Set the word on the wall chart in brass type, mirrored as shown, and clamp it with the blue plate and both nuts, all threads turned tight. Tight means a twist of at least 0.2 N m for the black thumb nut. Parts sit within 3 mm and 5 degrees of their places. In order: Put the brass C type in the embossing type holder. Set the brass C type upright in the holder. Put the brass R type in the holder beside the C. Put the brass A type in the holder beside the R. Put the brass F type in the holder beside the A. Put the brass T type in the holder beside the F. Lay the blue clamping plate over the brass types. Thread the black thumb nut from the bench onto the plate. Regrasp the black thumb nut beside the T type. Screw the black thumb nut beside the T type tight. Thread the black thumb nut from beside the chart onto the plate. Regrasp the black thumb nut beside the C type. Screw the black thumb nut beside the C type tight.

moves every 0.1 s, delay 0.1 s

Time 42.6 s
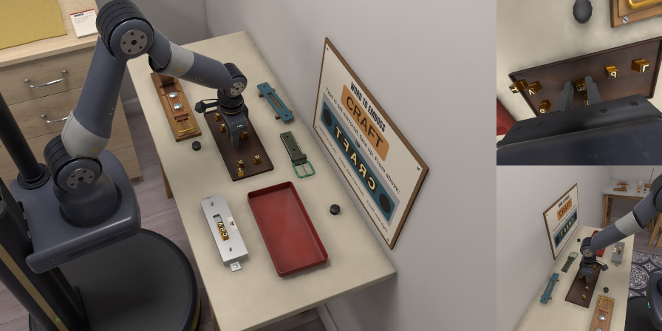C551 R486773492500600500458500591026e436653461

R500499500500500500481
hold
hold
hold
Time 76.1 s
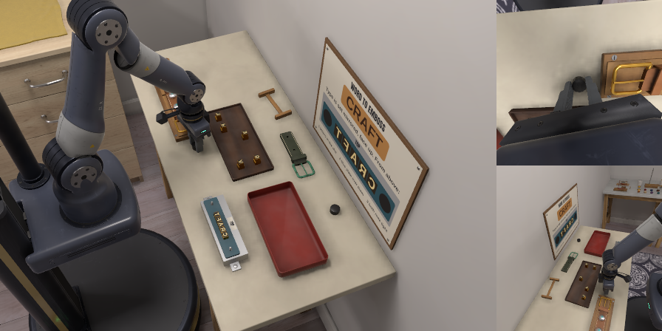C551 R460776489500600500443500582026e423647459

R502469492500488500500
R504468484500477500500
R506475476500471500500
R507485472500468500500
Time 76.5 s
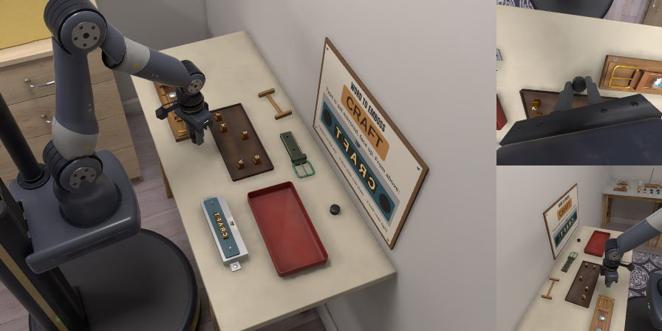C551 R461763483500600501422500562026e414642450

R507491471499467500500
R507493472499467500500
R507495474499467500500
R507495475500466500500
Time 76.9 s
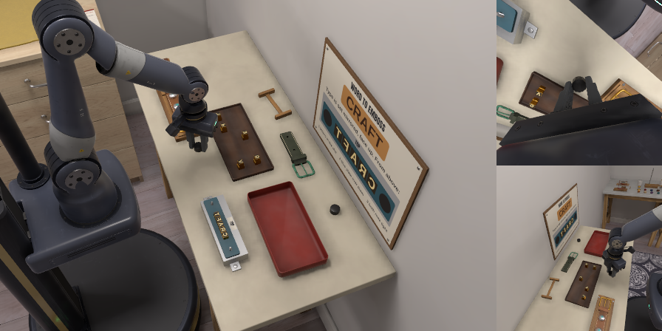C551 R464760473499600501403499524026e412641446

R506496475500466499500
R506496475499467499500
R506497475499467500500
R507498475499467500500
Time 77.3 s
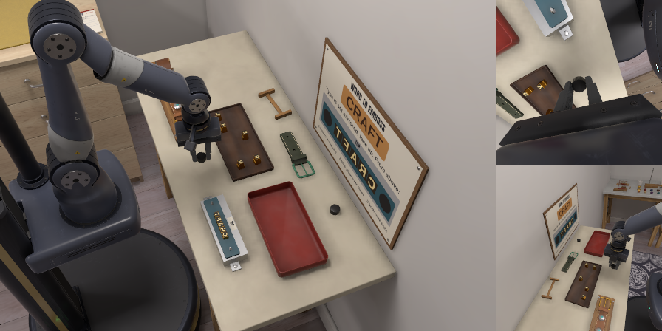C551 R467759461499600500405500468026e410641442

R507499474500467500500
R507500473500466500500
R507500471500466500500
R508500469499467499500
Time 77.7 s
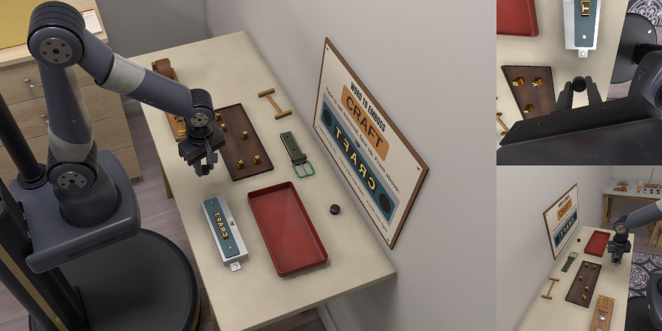C551 R470758449499600501432500427026e411641439

R509503466499468499500
R510506465499470500500
R507512472500481500500
R504516484500492500500
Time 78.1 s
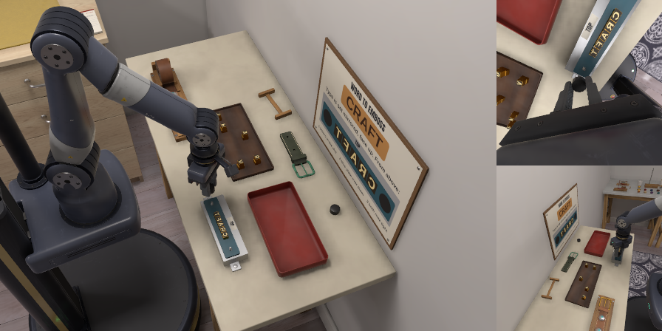C551 R474761435500600500466500406026e416642436

R501514493
R500508498
R500504500
hold
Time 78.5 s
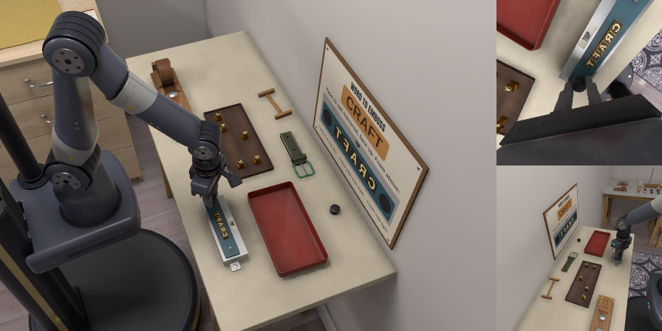C551 R475766434500600500468500405026e419643435

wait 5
R500500500
R500502500
R500504500
R500504500
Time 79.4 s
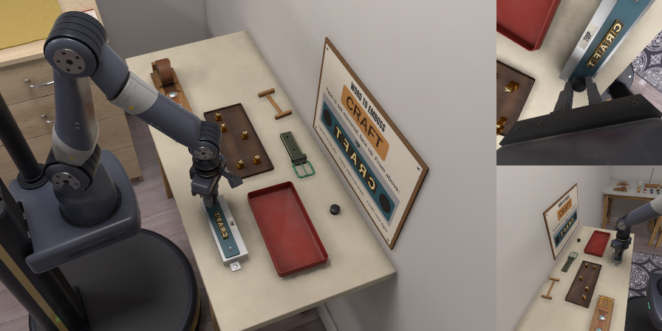C551 R475766434500600500468500405026e420643436

R499504500
R499504500
R499504500
hold
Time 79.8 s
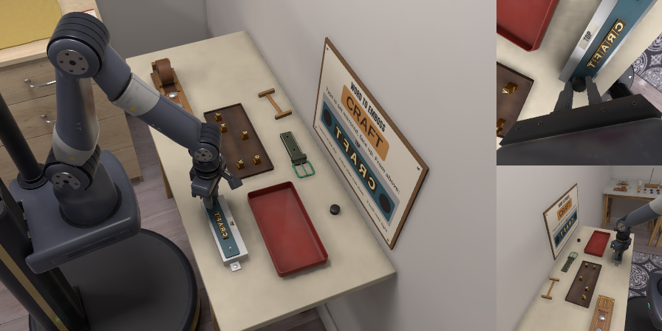C551 R475768434500600500468500405026e422643435

R500500500
hold
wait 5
R500500500500512500500
R500500501500525500500
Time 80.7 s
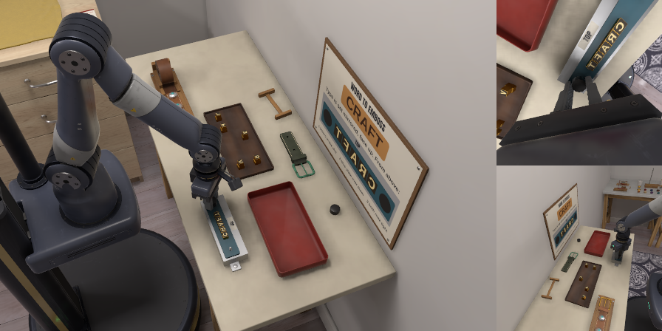C551 R475768434499600500466500406026e422644435

R500500501500539500500
R500500501500549500500
R500500500500553500500
R500500500500554500500
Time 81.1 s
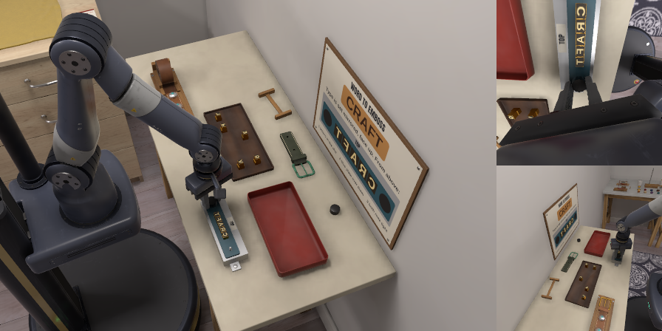C551 R475768434499600500418500443026e422644435

R500500500499555500500
R500500500499555500500
R500500500500555500500
R500500500500555500500
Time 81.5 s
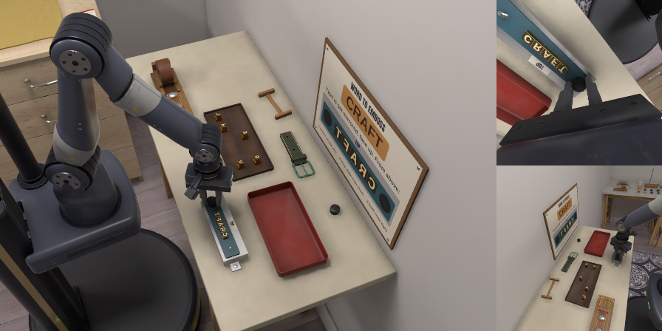C551 R475768434499600500405499531026e422644436

R500500500500554500500
R500500500500554500500
R500500500500555500500
R500500500500555499500
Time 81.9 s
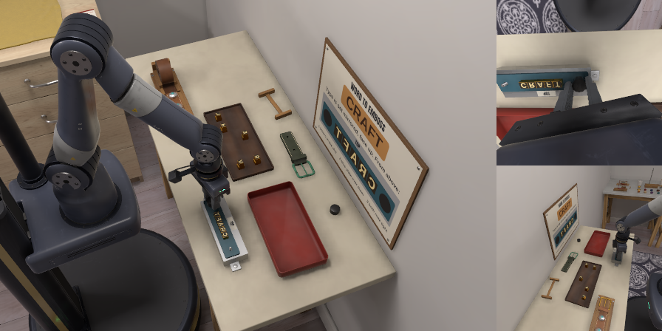C551 R475768434499600500457500590026e423644435

R500500500500555500500
R500500500500555500500
R500500500499555500500
R500500500499555500500
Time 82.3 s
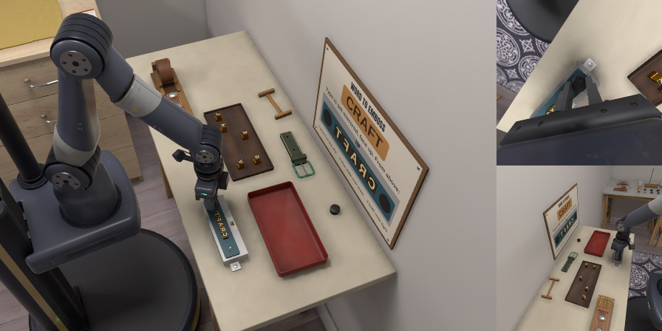C551 R475768434499600500528500596026e423644435

R500500500500554500500
R499500500500555500500
R500500501500554500500
R500500501500555500500
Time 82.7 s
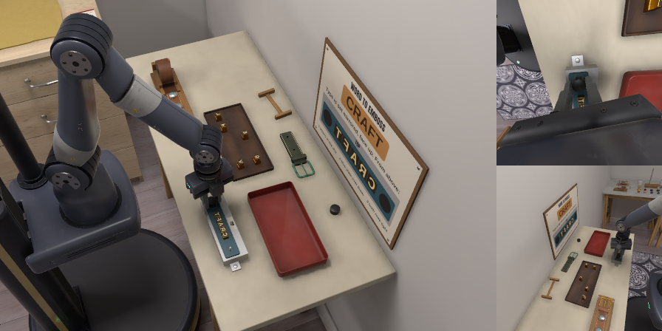C551 R475769434499600500589501546026e423644435

R500500501500554500500
R500500501500554500500
R500500501500555500500
R500500501499555500500
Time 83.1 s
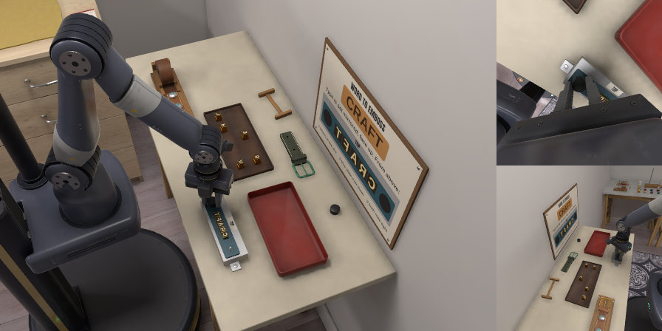C551 R475769434499600501590501457026e422644435

R500500501499555500500
R500500501500553500500
R500500501500544499500
R500500501500532499500
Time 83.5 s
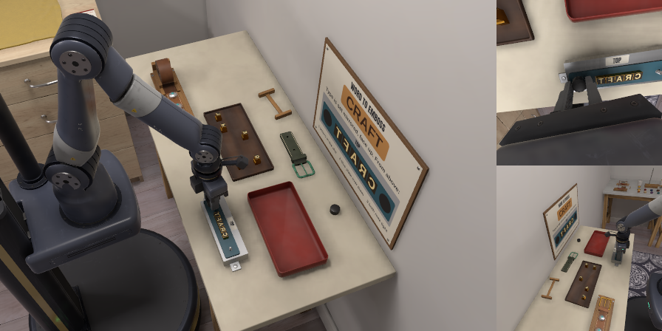C551 R475769434499600500537500407026e422644435

R500500501500517500500
R500499501500506500500
hold
hold
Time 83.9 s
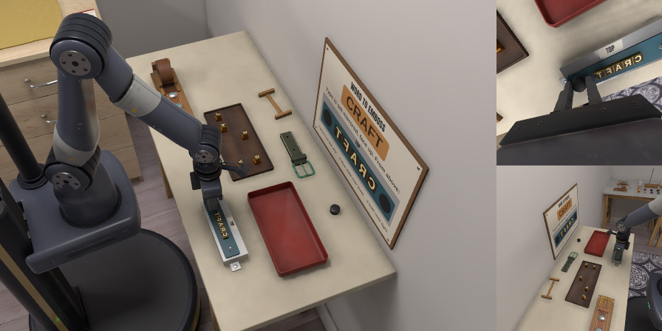C551 R475769434499600500522500402026e422644435

R500500500500500500500
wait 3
R500500500500500500510
R500500501500499500506
R500499501500488500500
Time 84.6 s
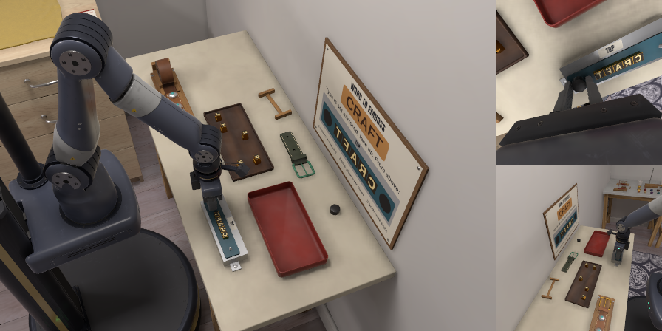C551 R475769434499600500522500402036e423644435

R501499500500475500500
R501500500500461500500
R500500500501450500500
R499500500501446500500
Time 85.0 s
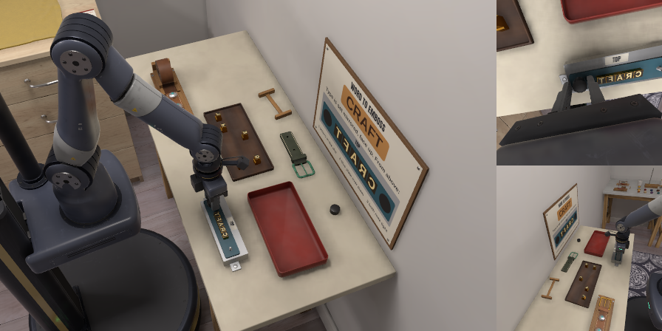C551 R475769434499600500561500421032e423644436

R499500499500445500500
R500500499500445500500
R500499500500445500500
R500499500500446500500
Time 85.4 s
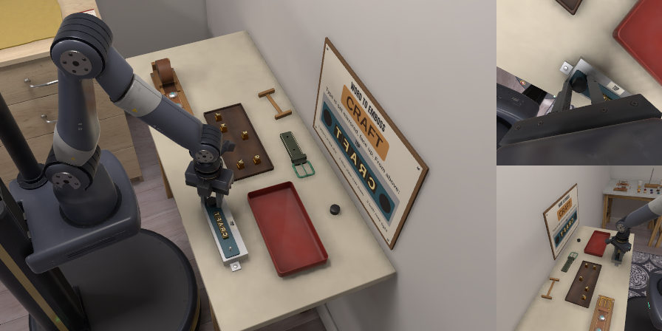C551 R475769434499600500600501492032e423644435

R500500500500446500500
R500500500501445500500
R499500500501445500500
R499500499500446500500
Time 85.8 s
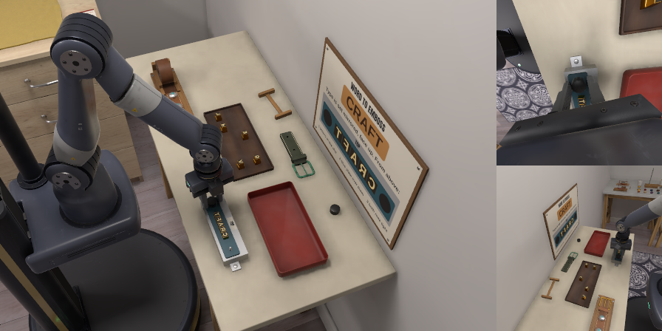C551 R475769434499600500580500559032e423644435

R500500499500445500500
R500499500500445500500
R500499500500445500500
R500500500500445500500
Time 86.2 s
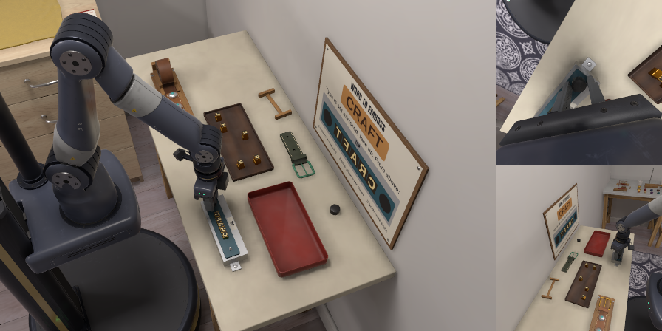C551 R475768434500600500501500600032e422644435

R500500500500445500500
R500500500500445500500
R500500500500446500500
R500500500500446500500
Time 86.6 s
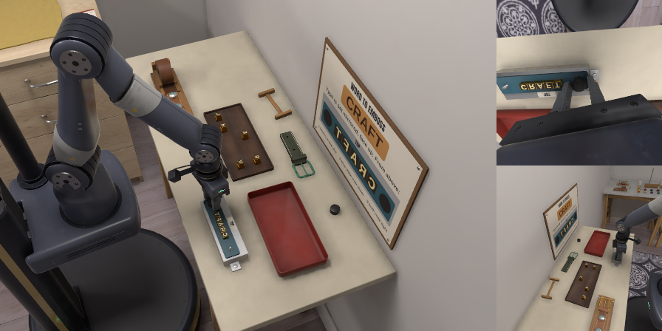C551 R475769434499600500435500576032e422644435

R500499500500445500500
R499499499500445500500
R500500499500445500500
R500500500500445500500
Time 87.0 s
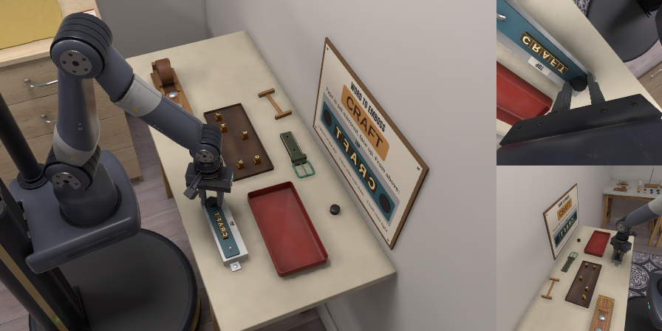C551 R475768434499600500400499495032e423644435

R500500500500445500500
R499500500500445500500
R500500500500446500500
R500499500500456500500
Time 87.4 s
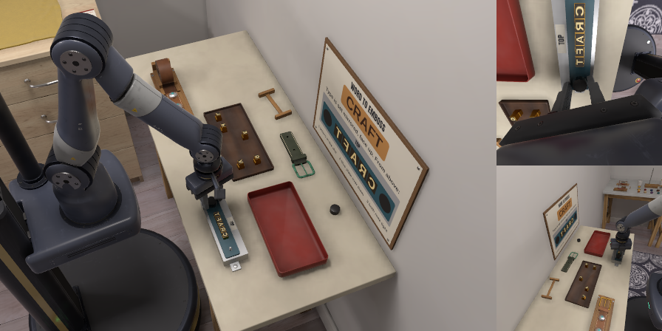C551 R475769434499600500429499430032e423644436

R500499500500469500483
R500500499500484500500
R500500499500497500500
R501500501501511499500
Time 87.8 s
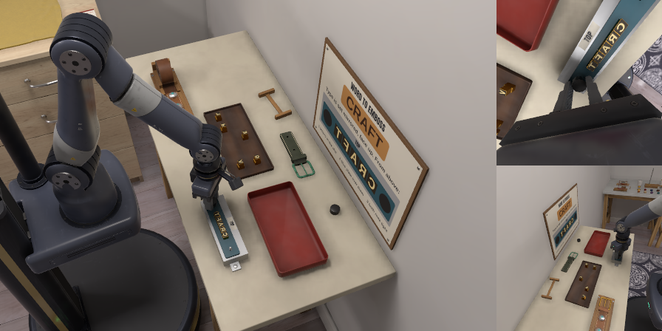C551 R475768434499600499470499405026e422644436

R501500501501524499500
R501500501500539500500
R501500501500550500500
R500500500500555499500
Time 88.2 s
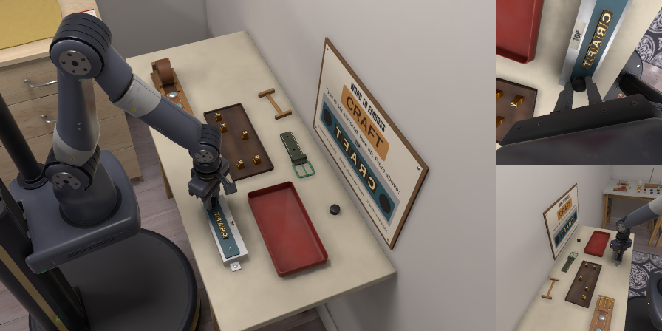C551 R475768434499600500434499425026e422644435

R500500500500556500500
R500500500500556500500
R500500500500555500500
R500500500500555500500
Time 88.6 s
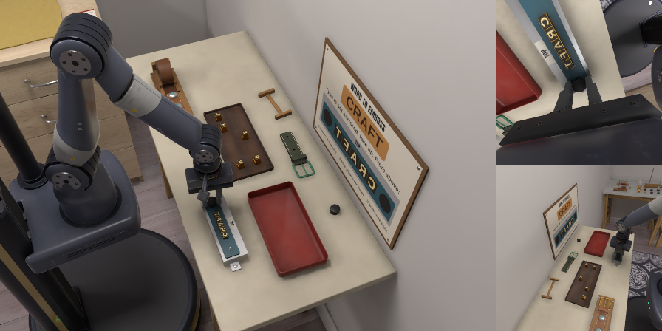C551 R475769434500600500401499488026e422644435

R500500501500555500500
R500500501500555500500
R500500501500555500500
R500500500500556500500
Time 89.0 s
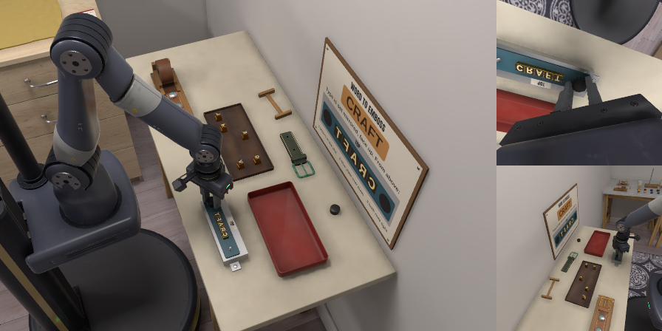C551 R475769434499600500430500572026e423644435

R500500500500555500500
R500500501499554500500
R500500501499555500500
R500500501500555500500
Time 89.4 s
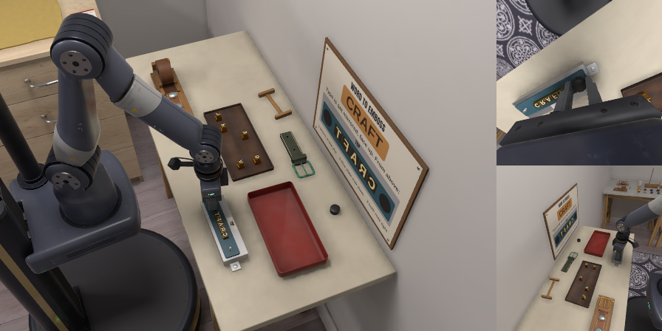C551 R475769434499600500505500600026e423644435

R500500501500555499500
R500500501500555499500
R500500501500555500500
R500500501500555500500
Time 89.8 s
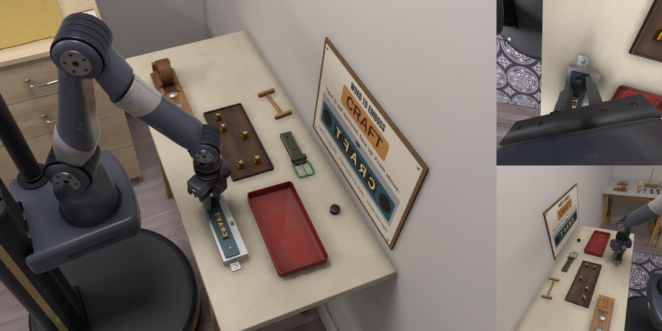C551 R475769434499600500577501564026e423644435

R500500501500555500500
R500500501500555500500
R500500501500555500500
R500500501500555499500
